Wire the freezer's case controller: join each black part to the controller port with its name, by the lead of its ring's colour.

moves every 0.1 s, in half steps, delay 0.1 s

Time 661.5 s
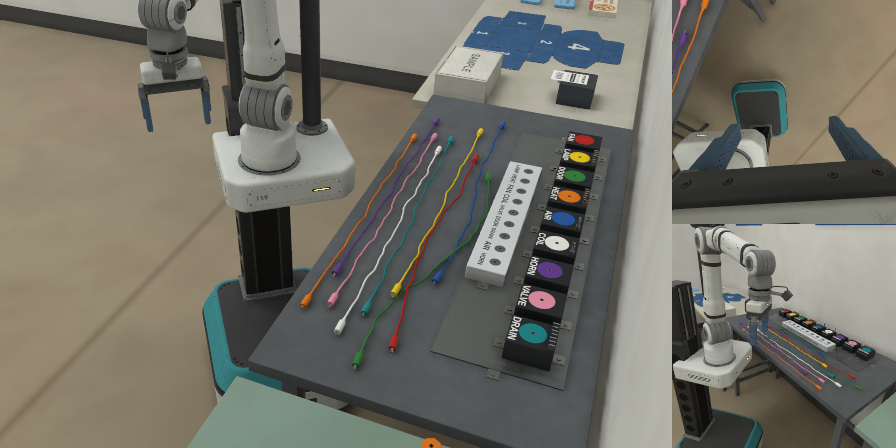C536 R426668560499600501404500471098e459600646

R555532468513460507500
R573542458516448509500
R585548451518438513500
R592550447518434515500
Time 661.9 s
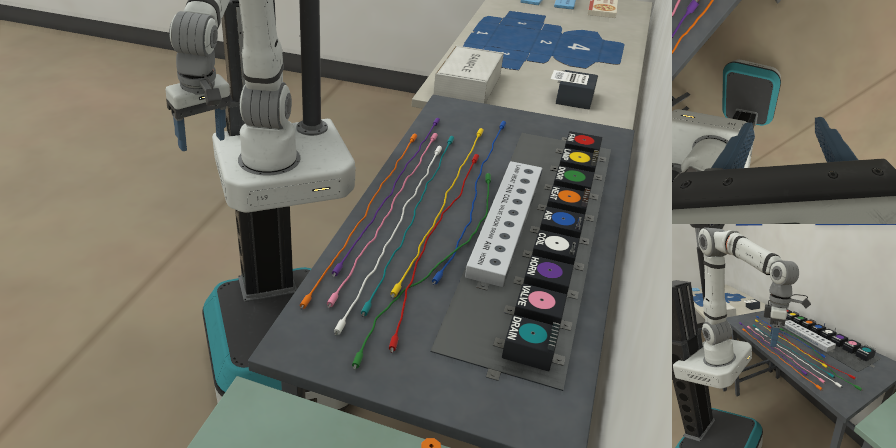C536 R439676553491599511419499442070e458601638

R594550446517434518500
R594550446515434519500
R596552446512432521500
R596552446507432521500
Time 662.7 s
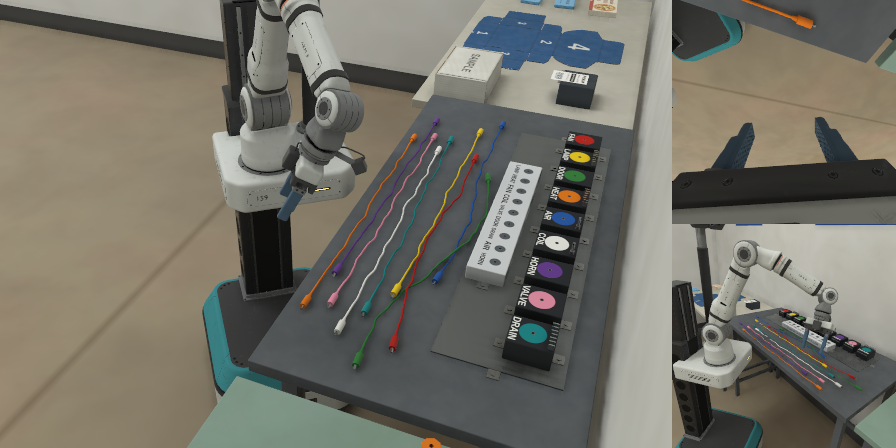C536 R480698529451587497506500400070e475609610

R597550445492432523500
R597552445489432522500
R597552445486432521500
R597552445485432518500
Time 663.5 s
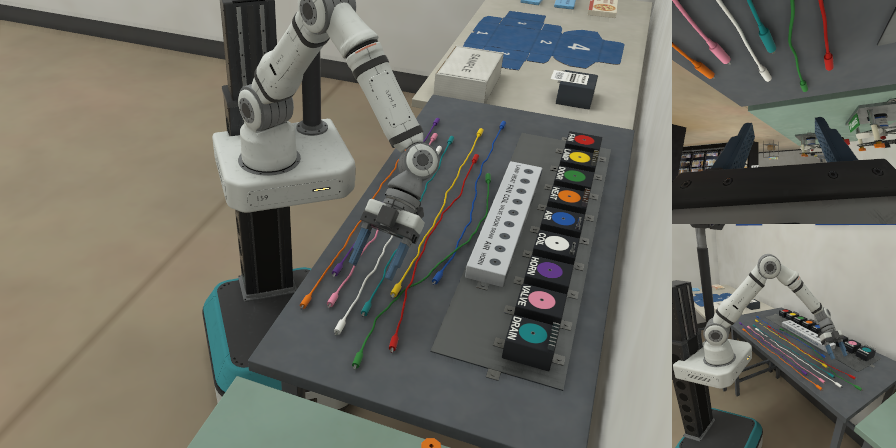C536 R522720506461564434586501450070e499622600

R548564471488466502500
R529560482492478502500
R513548491496488500500
R504534498
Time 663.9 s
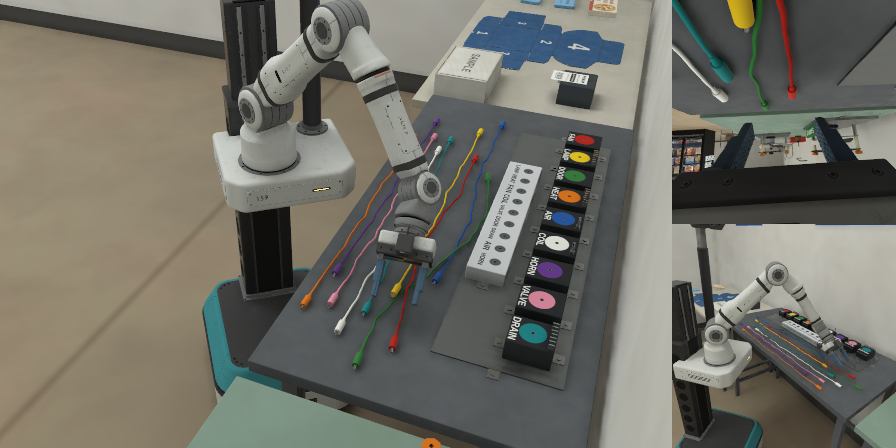C536 R532733500475558422596501471070e506630594

R499520498
R499508498
hold
hold
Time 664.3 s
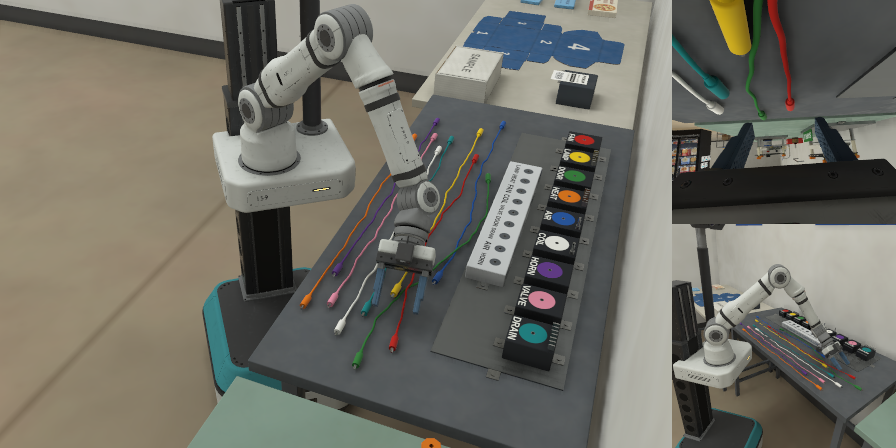C536 R532737500477557422596500471070e507633592

hold
R497502495500500500460
R498504488500498500460
R498506476500498500460
R498508467500498500460
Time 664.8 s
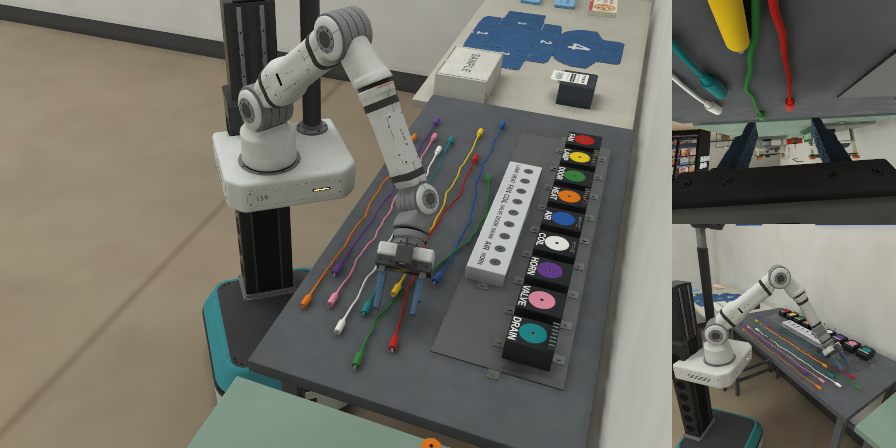C536 R532738498477557421596500472058e507633591

R498512462500500500468
R498514462
R497518470500498500500
R496520477
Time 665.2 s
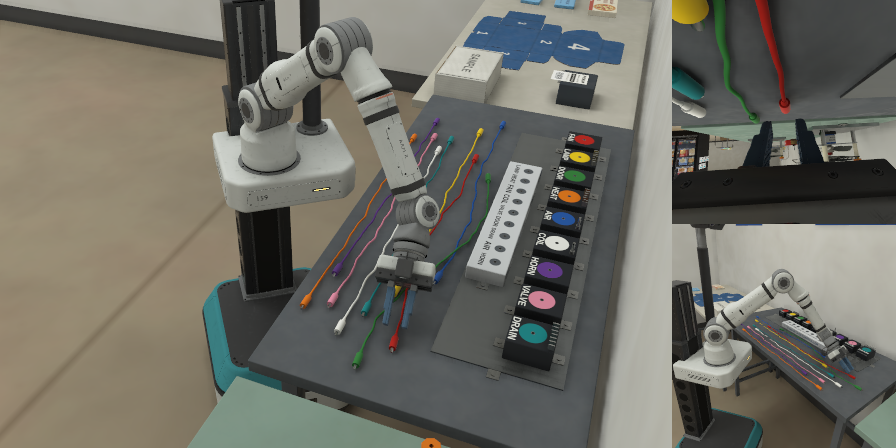C536 R531740490477558421596500472022e507638587

R499524485
R500526491
R500522496
R499512498
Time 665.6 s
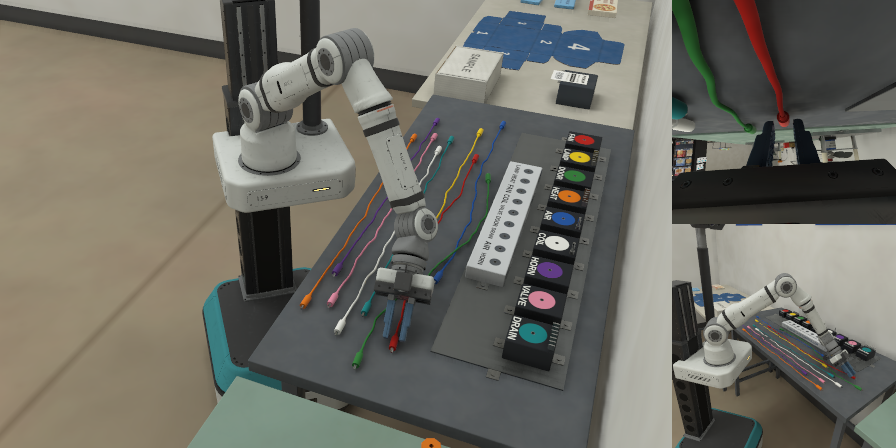C536 R531746487478558421596500473021e508642583

R500506500
hold
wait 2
R498498501500500500479
hold
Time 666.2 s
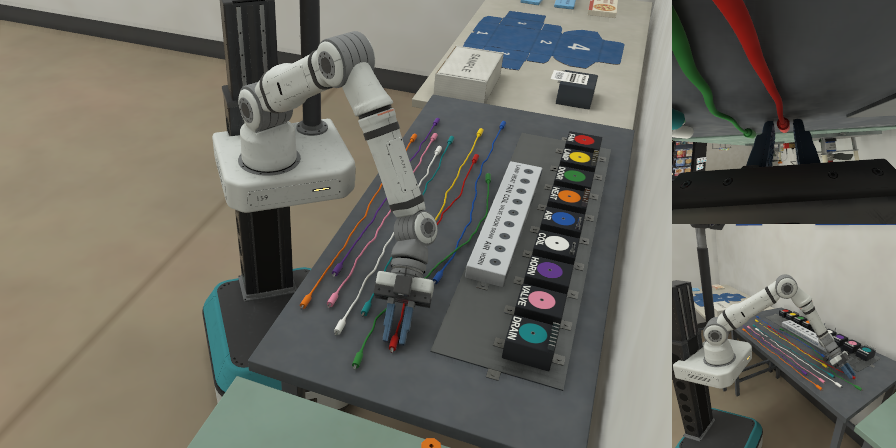C536 R531747487478557421596500473021e508643582

hold
R500500500
hold
hold
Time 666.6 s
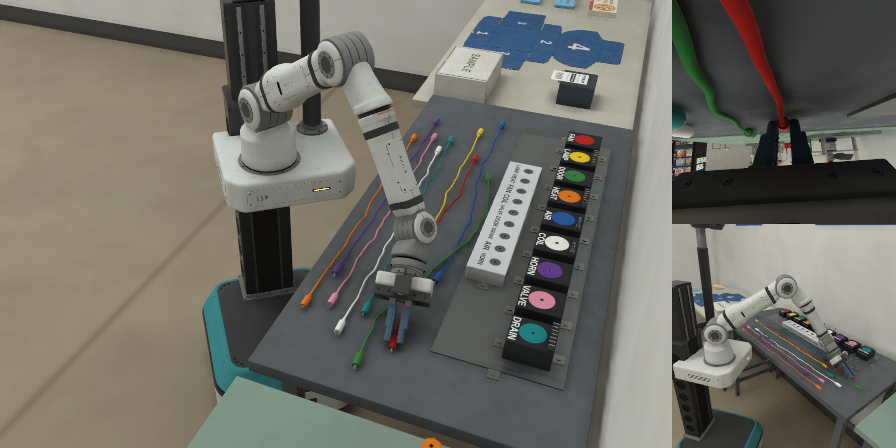C536 R531747487478558421596500473013e508643582

hold
hold
R500490500
R502480504
R509466513504502498500
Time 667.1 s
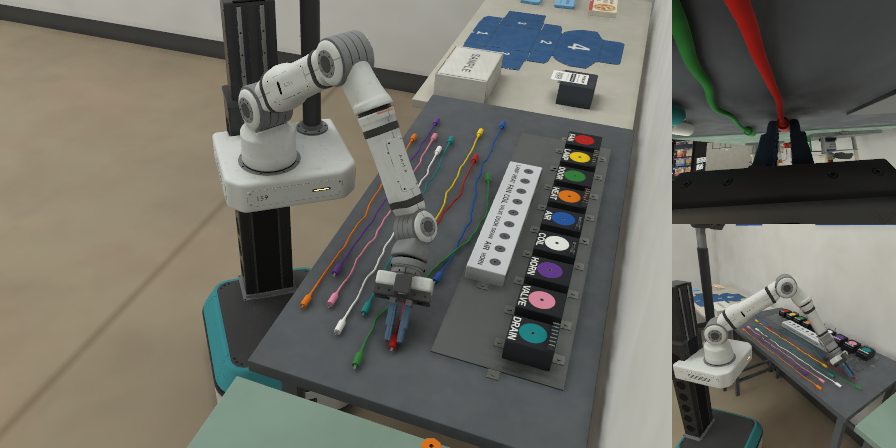C536 R531746487478557421596500473013e508643582

R520456523510506497500
R533448544516510496500
R545444562523516492500
R562446585530520488500
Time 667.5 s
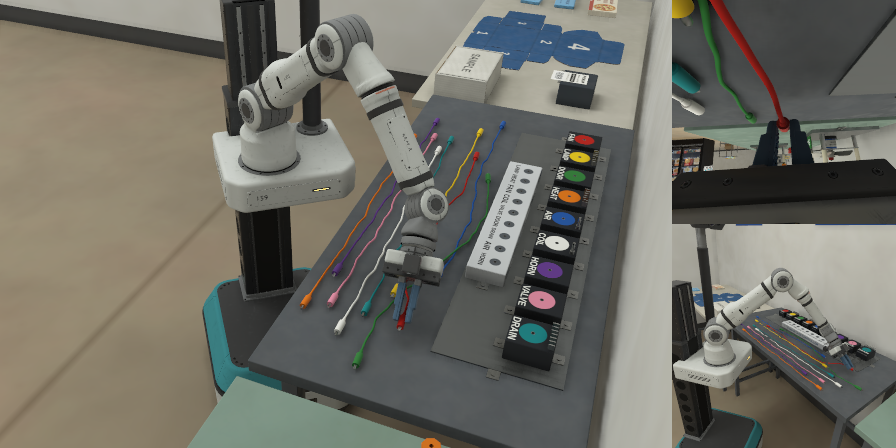C536 R536736494475565428595500468013e508636588

R574450598535524485500
R581460611541526482500
R585468618541526480500
R588476620541526475500
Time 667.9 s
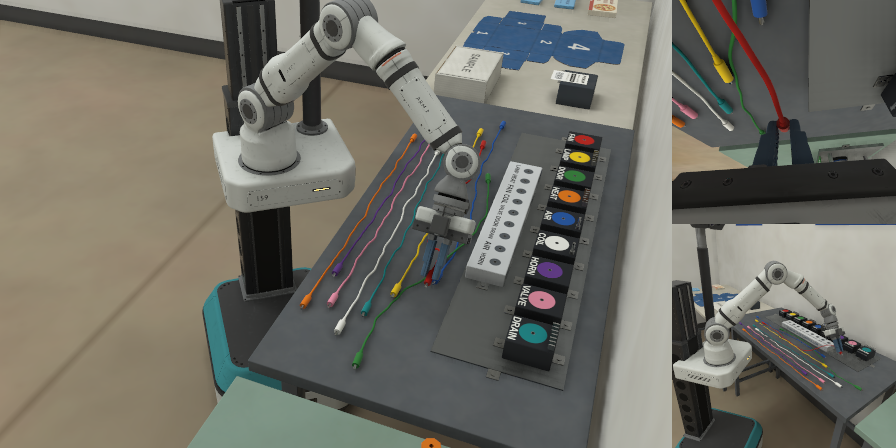C536 R552727516474584452588500452013e510630598

R589484622540528473500
R589494622539530472500
R590500624538530470500
R591502626536528466500
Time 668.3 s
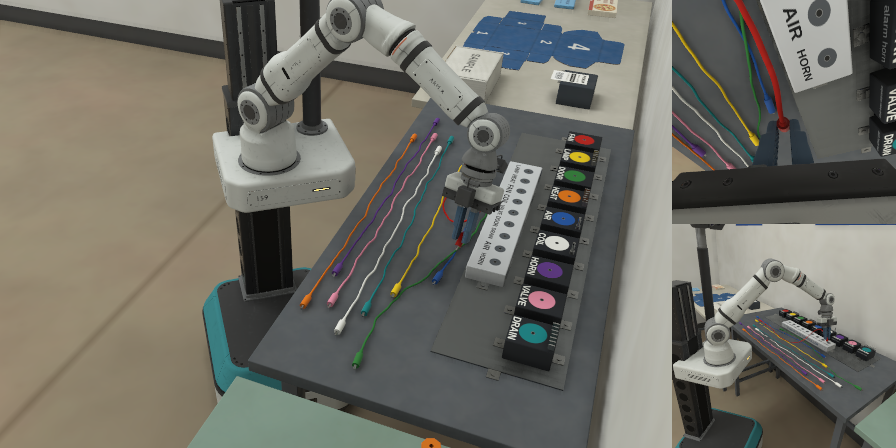C536 R571724542485597482576499435013e514628605

R591500626535528465500
R591500626534530463500
R590500624532530462500
R590498624529528461500
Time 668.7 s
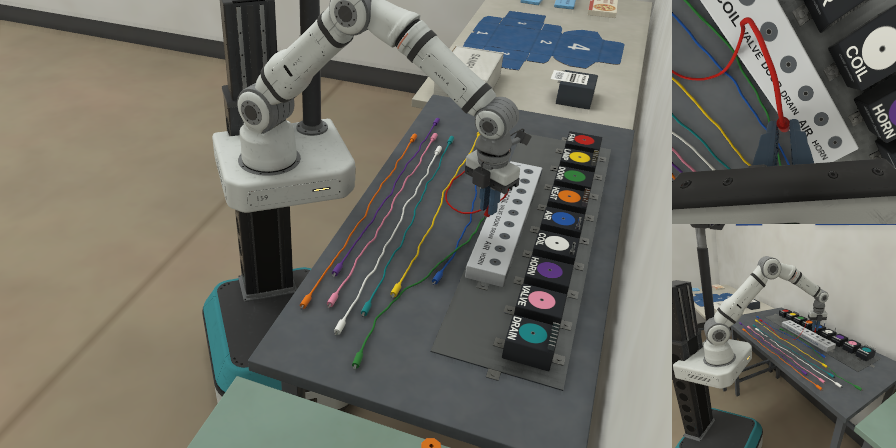C536 R591724569510599507561499421013e515626610

R589496622526528461500
R585496613522526461500
R576496602519524464500
R563502582516520471500
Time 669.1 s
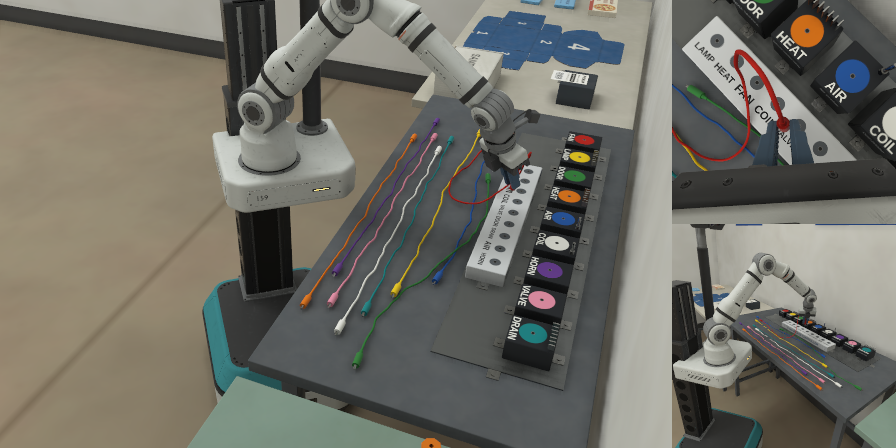C536 R609723594540590519545499411013e516623618

R550514562511516478500
R533522539506510485500
R520524523502506492500
R510520510
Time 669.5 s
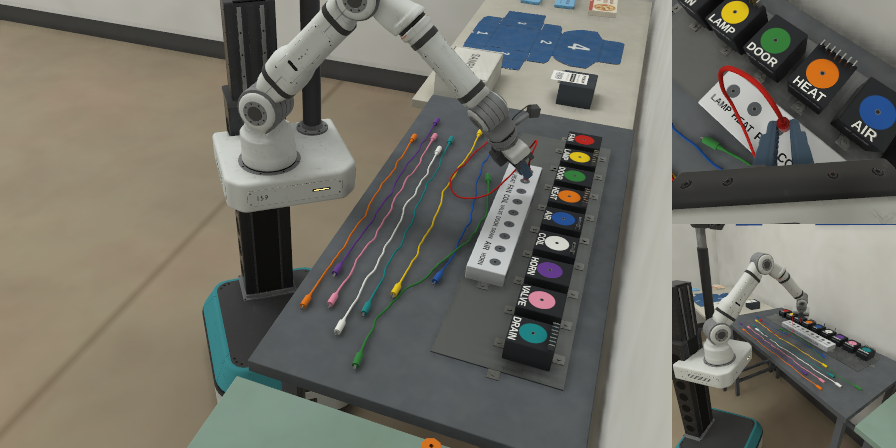C536 R619726606554582521536500407013e518623623

R506516503502500499500
hold
R500502500
hold
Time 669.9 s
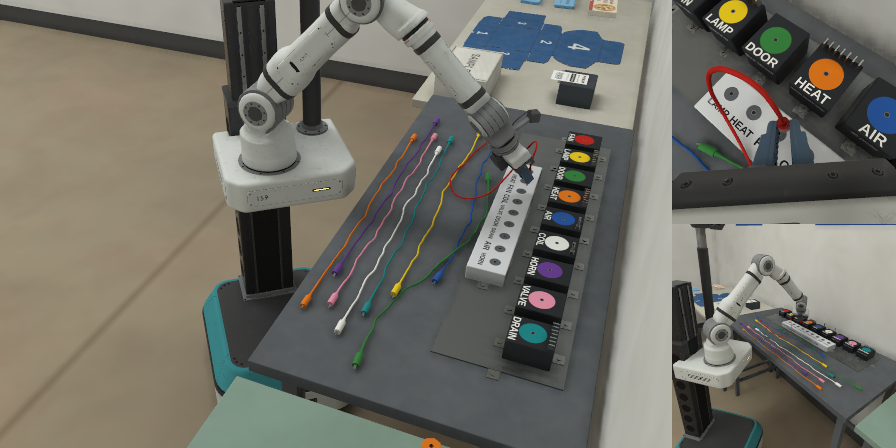C536 R620728606555581521536500407013e520625623

hold
hold
R500500500
hold
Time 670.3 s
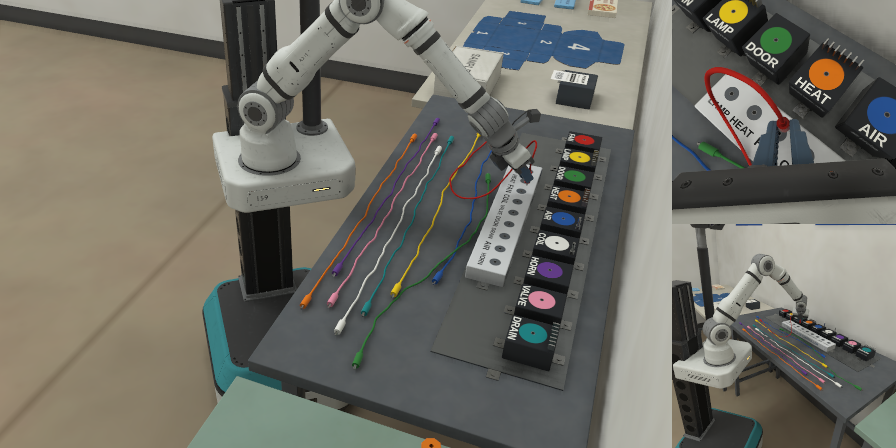C536 R620728606555581521536500407013e520625623

hold
R497504504
R494510506
R492518507
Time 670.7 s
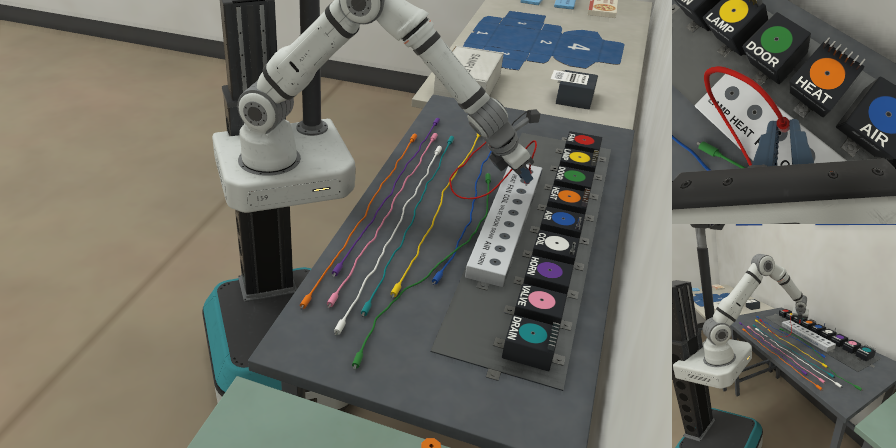C536 R620729607555581521536500407013e520625623

R490522508
R493520508
R496518505
R498518501
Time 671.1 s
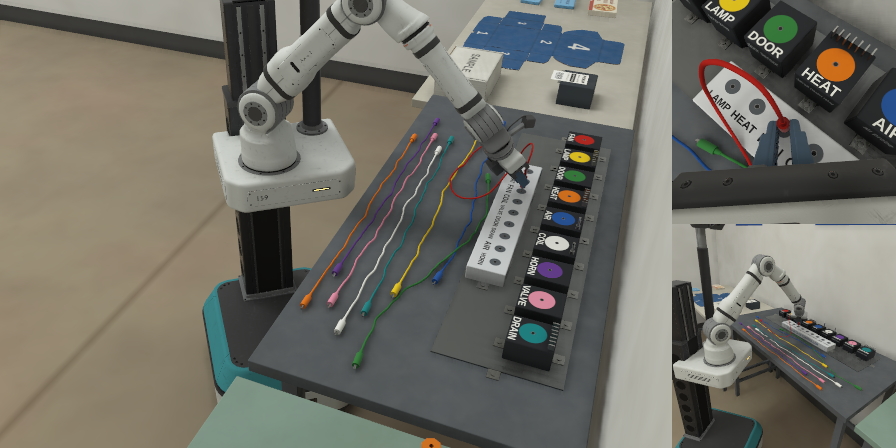C536 R618733608555581521536500407013e521625623

R500520500
R500524500
R500530500
R500532500
